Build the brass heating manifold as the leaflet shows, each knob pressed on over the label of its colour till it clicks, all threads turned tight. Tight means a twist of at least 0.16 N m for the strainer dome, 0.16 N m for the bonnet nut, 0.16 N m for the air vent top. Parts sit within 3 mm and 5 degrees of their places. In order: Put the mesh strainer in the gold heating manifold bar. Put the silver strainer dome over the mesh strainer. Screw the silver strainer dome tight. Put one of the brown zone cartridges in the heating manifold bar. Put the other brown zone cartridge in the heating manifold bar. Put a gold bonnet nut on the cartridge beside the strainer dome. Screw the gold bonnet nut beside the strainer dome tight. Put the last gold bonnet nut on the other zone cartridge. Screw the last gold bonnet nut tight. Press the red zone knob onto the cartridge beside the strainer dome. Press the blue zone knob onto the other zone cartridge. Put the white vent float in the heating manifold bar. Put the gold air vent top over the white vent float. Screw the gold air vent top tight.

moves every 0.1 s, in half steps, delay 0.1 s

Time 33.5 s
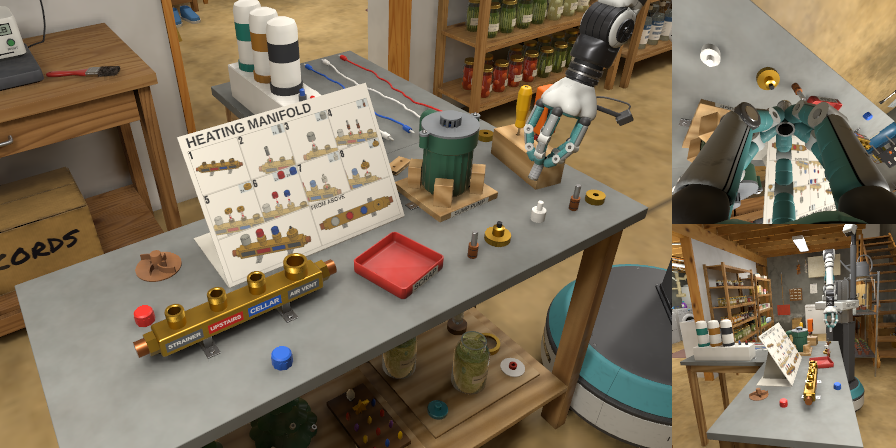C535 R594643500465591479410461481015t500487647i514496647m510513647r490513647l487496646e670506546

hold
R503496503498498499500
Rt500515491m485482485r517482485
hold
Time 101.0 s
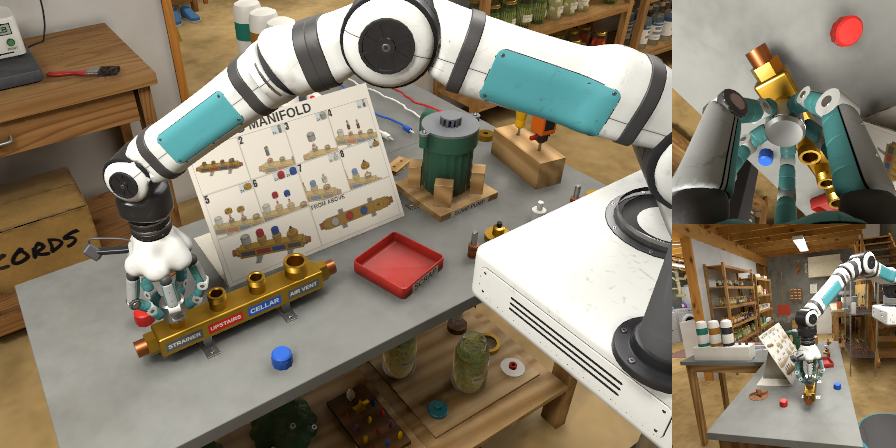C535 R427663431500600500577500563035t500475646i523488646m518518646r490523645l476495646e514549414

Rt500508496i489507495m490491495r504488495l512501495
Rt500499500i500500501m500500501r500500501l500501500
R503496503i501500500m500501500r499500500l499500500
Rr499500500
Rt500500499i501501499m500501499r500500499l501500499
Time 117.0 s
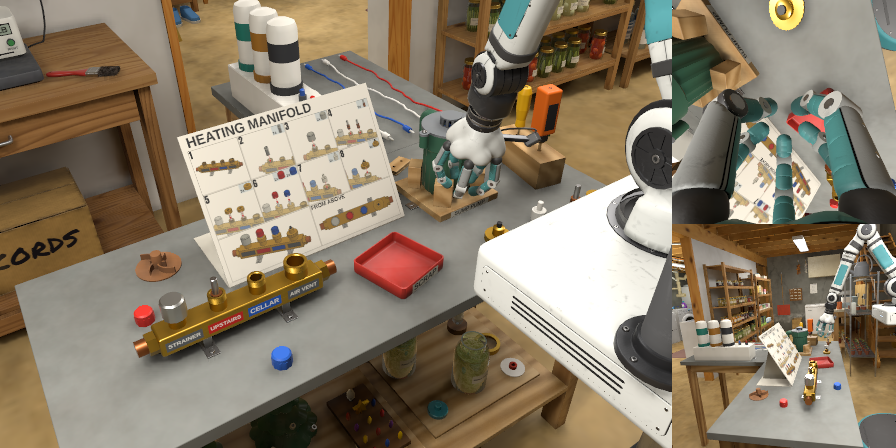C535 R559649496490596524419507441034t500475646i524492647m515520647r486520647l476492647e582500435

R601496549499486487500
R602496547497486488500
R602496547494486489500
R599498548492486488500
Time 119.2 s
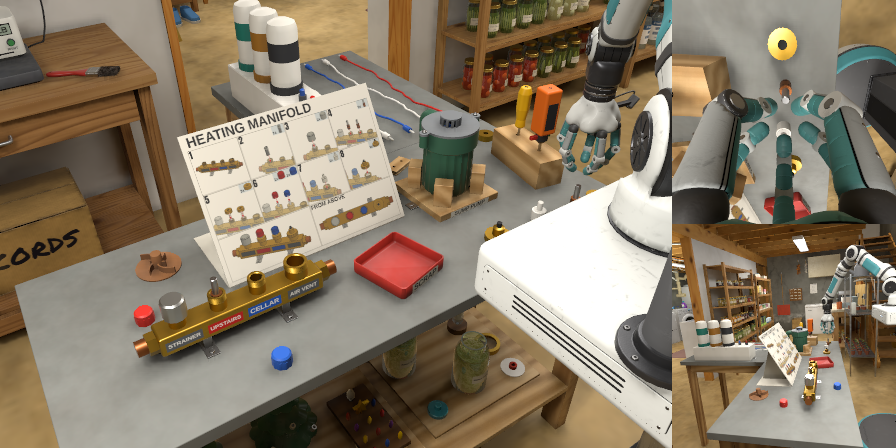C535 R624661527500600500449500414034t500475646i524492647m515520647r486520647l476492647e610521462

R499498497
hold
hold
R503522497
R508546497498500499500
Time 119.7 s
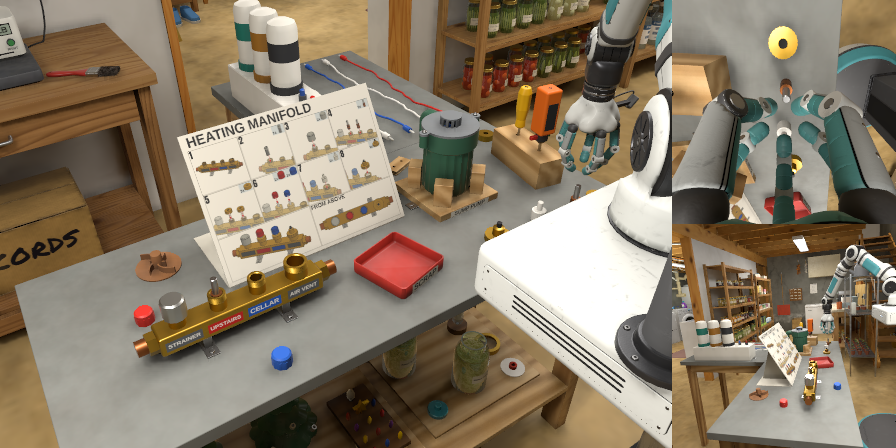C535 R624663527500600501449500414034t500475646i524492647m515520647r486520647l476492647e610522463

R508554497
R505546498
R503540497
R502536496
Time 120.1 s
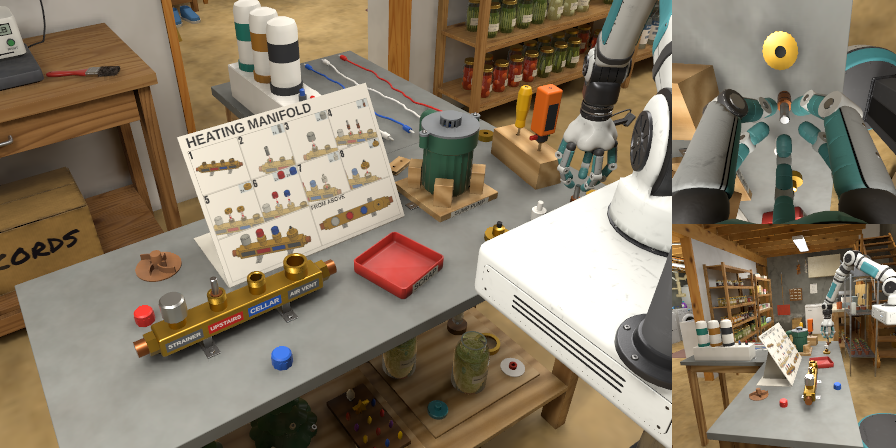C535 R625673527500600499449499414034t500475646i524492647m515520647r486520647l476492647e612529468

R499522497
hold
hold
Rt500502500i498500500m498498500r501498500l503501500
Rt500505500i495501500m496495500r503495500l506502500
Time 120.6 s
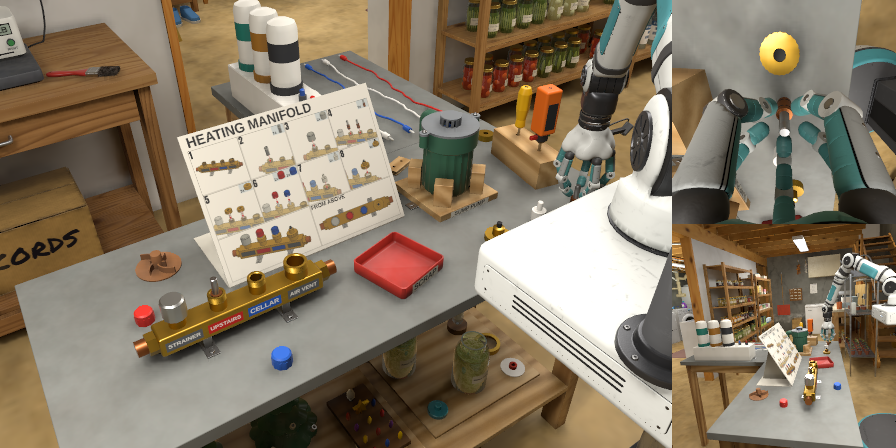C535 R625676527500600499449500414034t500475646i524492647m515520647r486520647l476492647e612531469

hold
Rt500505500i495502500m496495500r503495500l506502500
Rt500505500i495502499m496495499r504495499l506502499
Rt500505500i495502499m496495499r504495499l506502499
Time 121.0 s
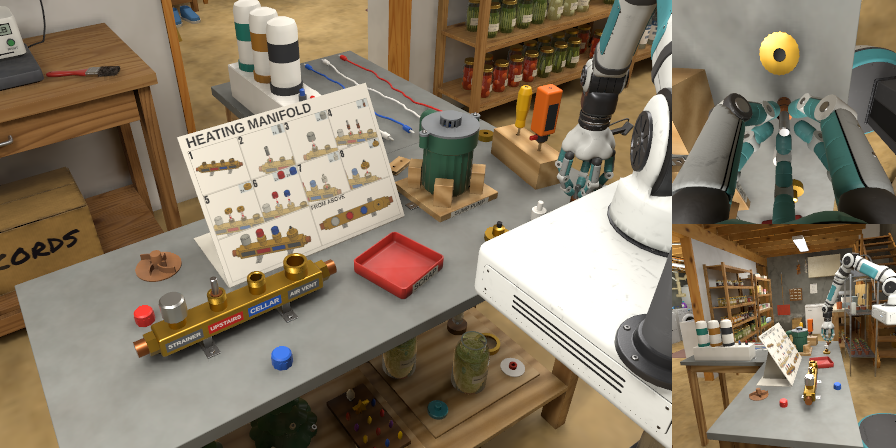C535 R625676527500600499449500414022t500481647i519494647m511515647r489515647l482494647e612531469

Rt500505500i495502500m497495500r504496500l506502500
Rt500505500i496501500m497496500r503496500l505501500
Rt500505500i496501500m497496500r503496500l505501500
Rt500505500i495501500m499499499r503495500l501500499
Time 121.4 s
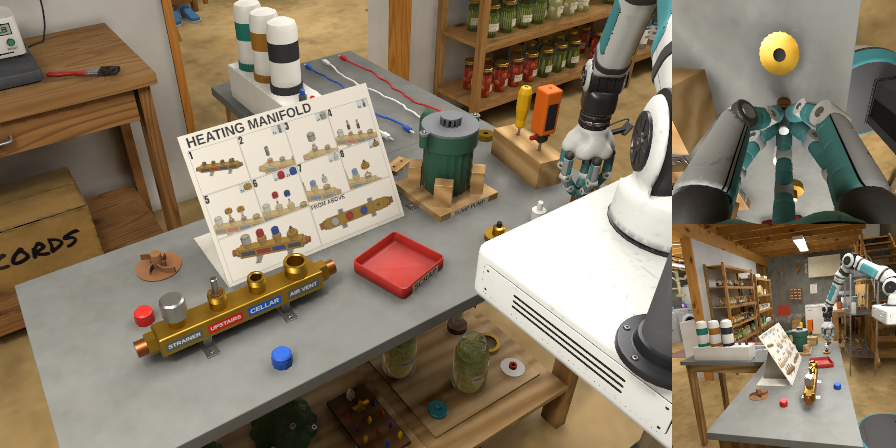C535 R625676527500600499449500414010t500487647i514496647m508510647r492511647l488496647e612531469

Rt500500499i495502500r501499499
Ri497501500
Rt500508496i491503494m492490494r507490493l512504494
Rt500514493i483505488m488483489r512483488l520506489
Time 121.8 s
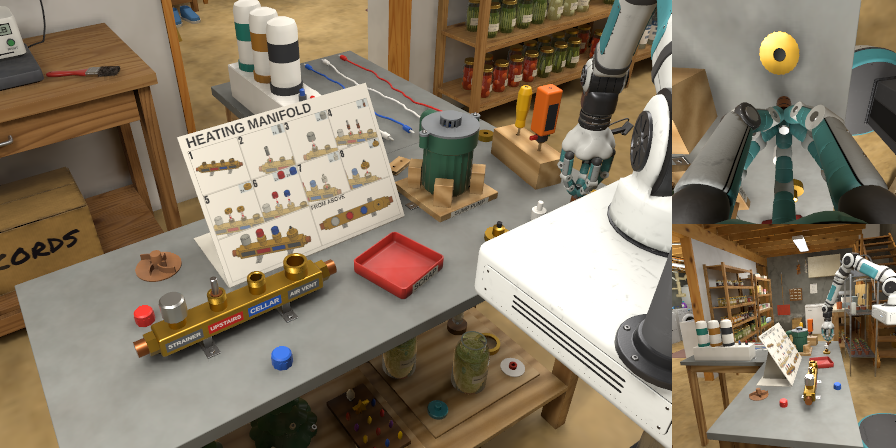C535 R625676527500600499449500414010t500487647i512496648m508511647r492511647l487496647e612531469

Rt500514493m488483489r512483488l519506489
Ri484505489m488484488
Ri484506489
hold
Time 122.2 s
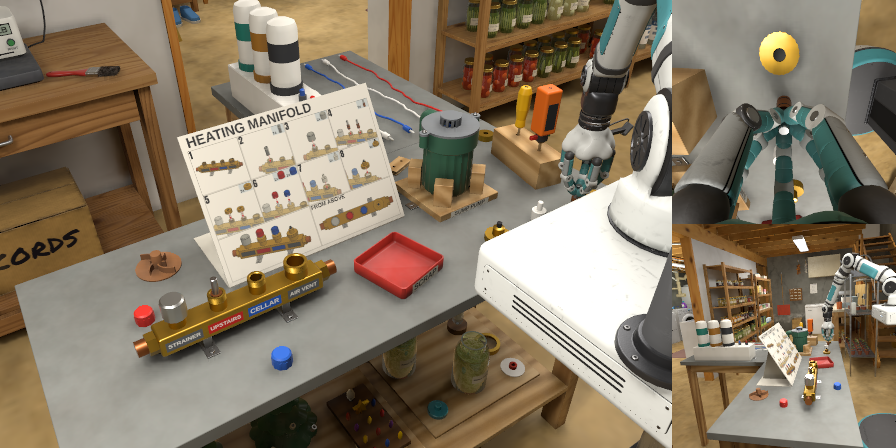C535 R625677527500600499449500414006t500489647i511496647m507509647r493509647l490496647e612531469

hold
R502464496505494498500
R498430495510490498500
R489406491514486498500
R474404484514482498500t500514492m487483487r512484488l519507488
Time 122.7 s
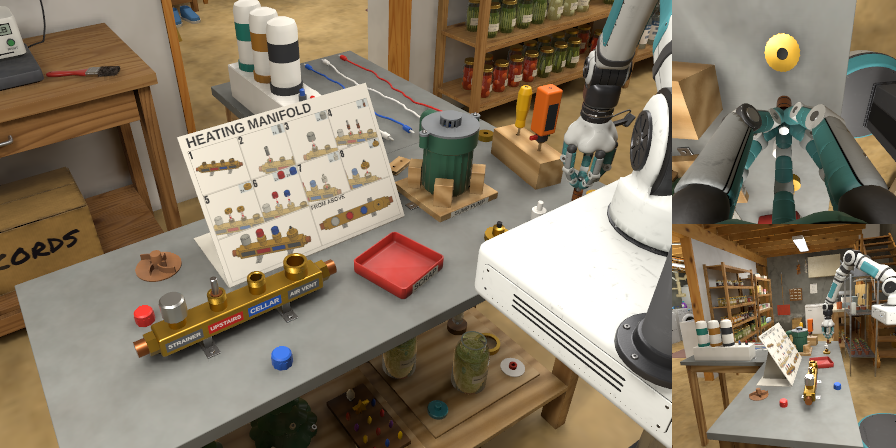C535 R625667527501600504453504412006t500489647i511496647m507509647r493509647l490496647e610521462

R445426471512478497500t500516490i482506487m486481484r514482485l521508485
R419456460511476496500t500517489i480507485m485480482r515480483l523508483
R405478454510478498500t500518489i479507484m484479481r516479482l524508482
R403488453509478500500i479507485
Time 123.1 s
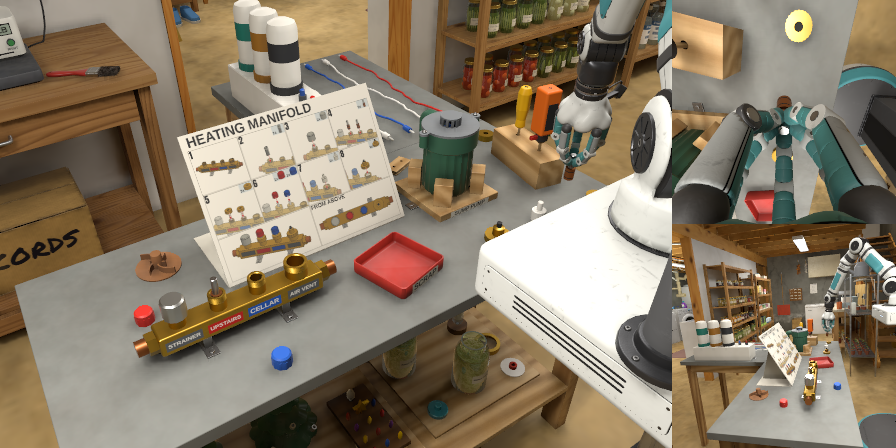C535 R612654521502599514469514406006t500489646i511496646m507509647r494509647l490496647e601509451

R404490451508478501500
R404490449508478501500
R404490449508478501500
R404492451507478503500
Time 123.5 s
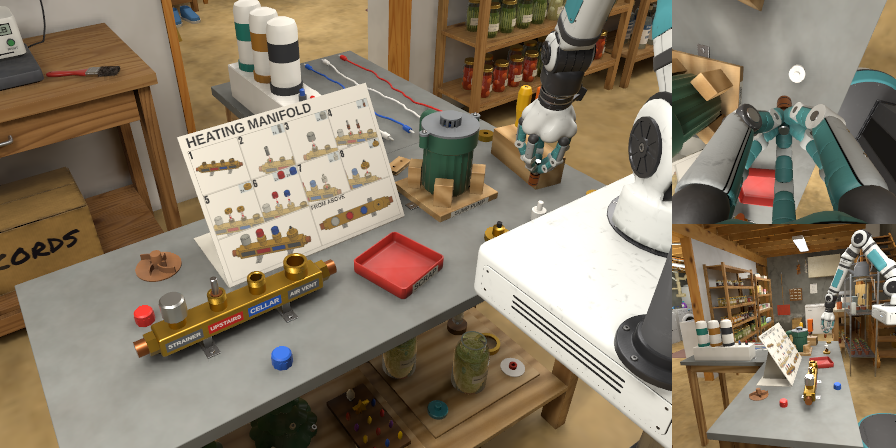C535 R590652511500598521484521403006t500489647i511496646m507509647r494509647l490496647e592503443

R403492453507478505500
R403490453507478505500
R404490451505478504500
R404490451505476504500i480507486
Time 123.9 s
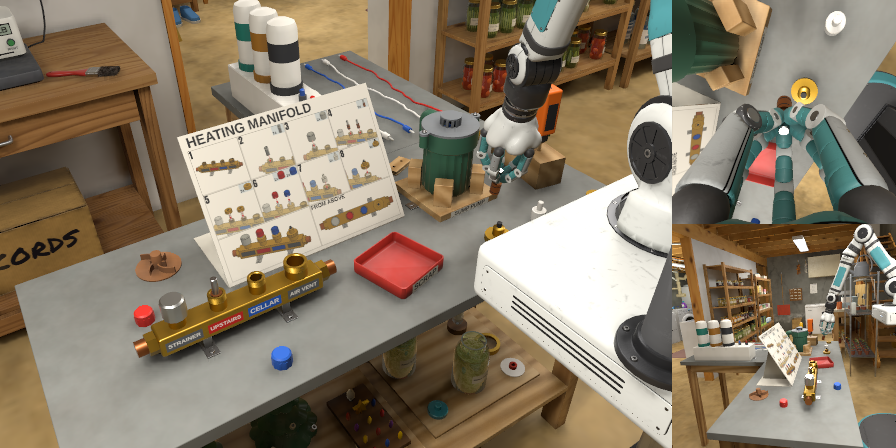C535 R569650501494597525500526403006t500489647i511496646m507509647r494509647l490496647e584500437

R403490453503476503500
R403490453500478504500
R401490452500478504500
R401492452500478504500
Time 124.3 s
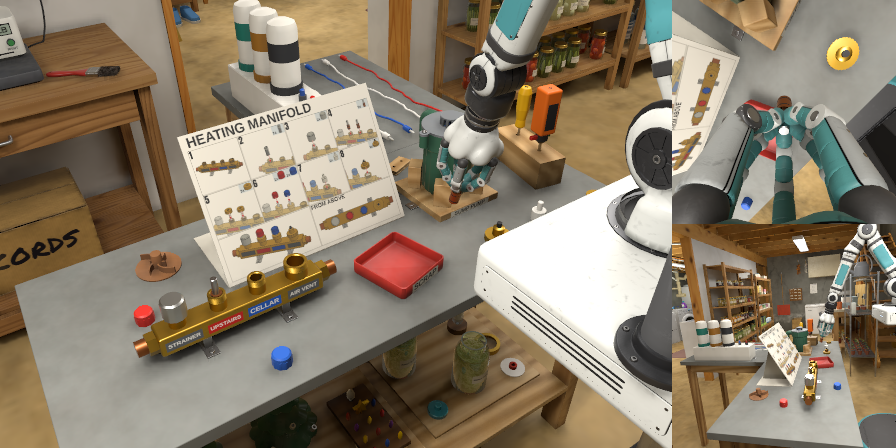C535 R548648491487596526516527405006t500489647i511496646m507509647r494509647l490496647e577499431

R401490452500478504500
R403490453498478504500
R403490453497478501500
R401490452496478500500t501518488i481507487r516480482
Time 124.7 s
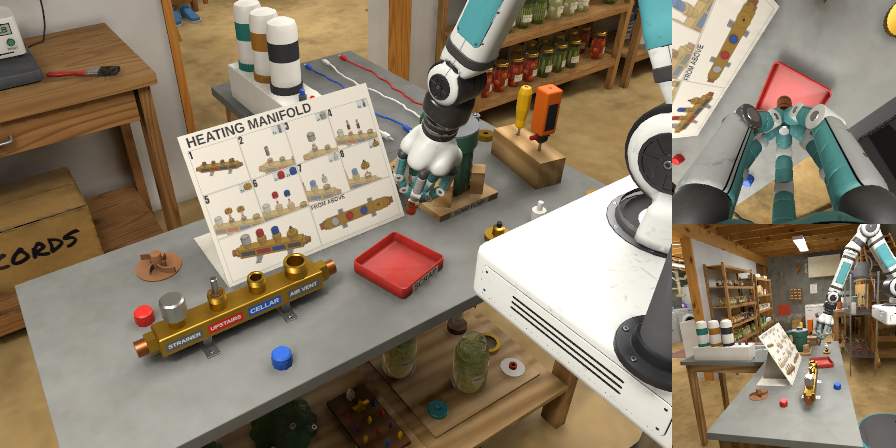C535 R526647481482596523531528409006t500489647i511496646m507509647r494509647l490496647e569499427

R400490454495478498500
R402490455492478494500
R404490456491478492500
R404490456491478492500
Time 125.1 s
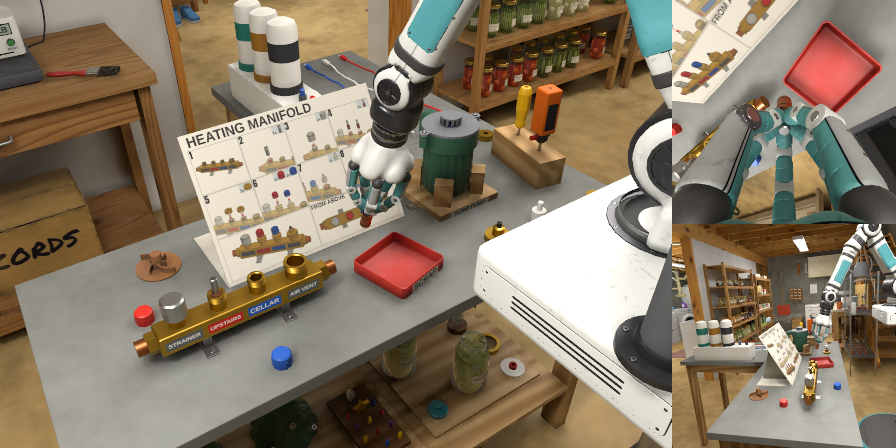C535 R504645471482597516547522414006t500489646i511496646m507509647r494509647l490497646e560502424

R404488456491478490500
R403488453490478489500
R403490453490478487500
R404490456492478488500t501518488i482507487m483478480
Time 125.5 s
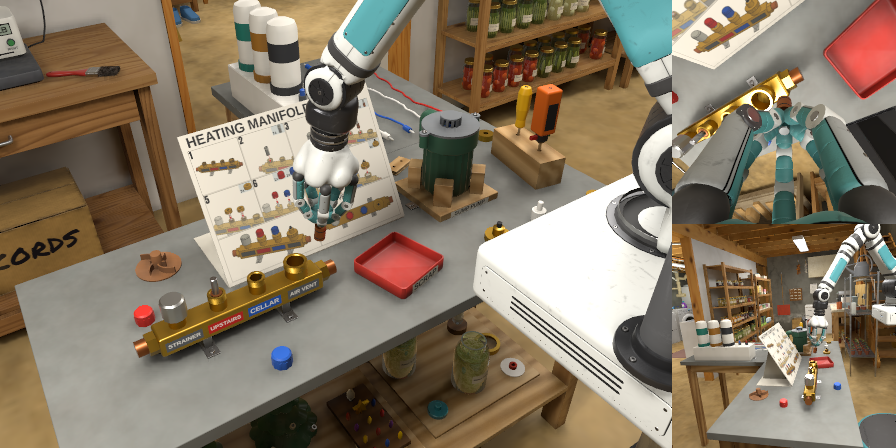C535 R483644461489599506562512422006t500489646i511496646m507509647r494509647l490497646e548508422

R407490457494478489500
R415494460494478489500
R433504468495482491500
R457512479498486495500
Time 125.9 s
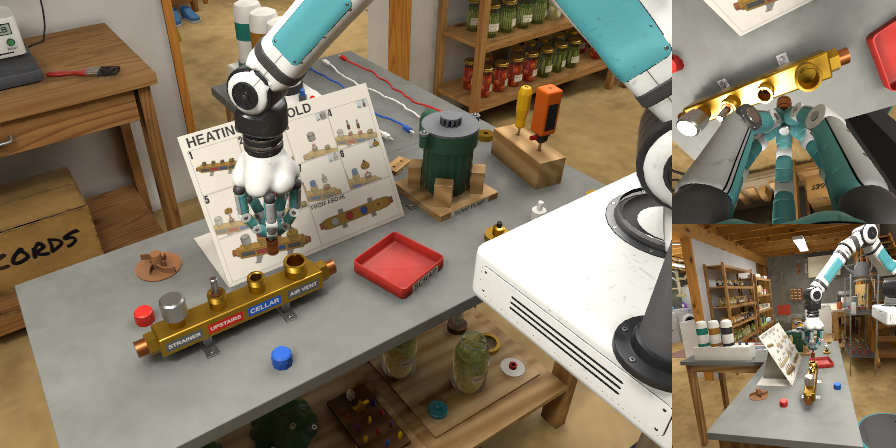C535 R463643452499600501574502433006t500489646i511496646m507509647r494509647l490497646e536517421

R481510489498492499500
R497502497
hold
Rt501518488i482507488
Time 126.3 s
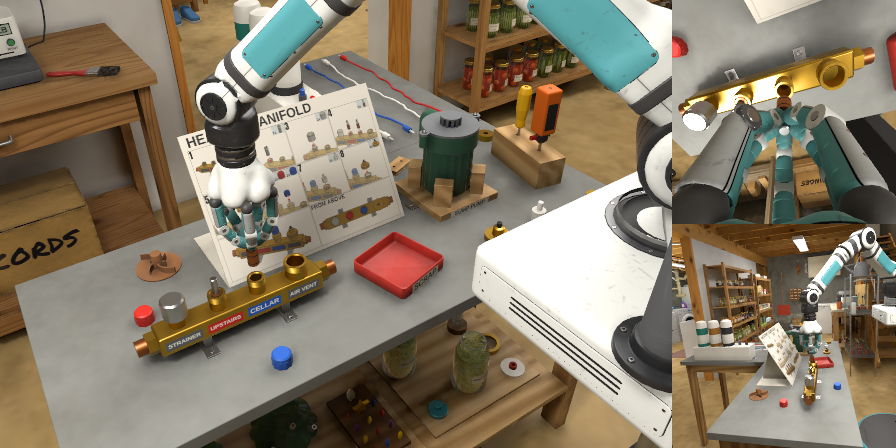C535 R459645450500600500577500437006t500489646i511496646m507509647r494509647l490497646e534519421

hold
hold
R504496500
R506496501
Rt501518488i483507488
